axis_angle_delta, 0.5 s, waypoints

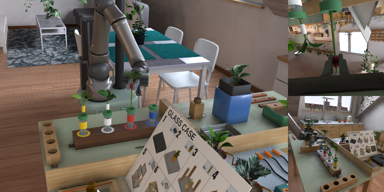R 553 14 234, 87 -50 1, 50 87 -1, 12. Camera 1649 -369 711, -85 34 -41, 35 93 4

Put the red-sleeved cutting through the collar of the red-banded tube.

position: 0.1 -0.1 -6.7; rotation: 0.65 0.75 -0.09 1.0; gripper: 1.2
